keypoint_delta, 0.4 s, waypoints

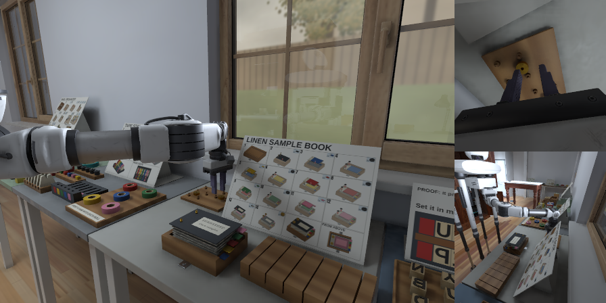R -36 333 871, -1 100 0, -71 0 -71, 32. Base. Camera 392, 0 21 98, 100 1 0

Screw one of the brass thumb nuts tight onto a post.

R510504513501500501500501501 B500500500
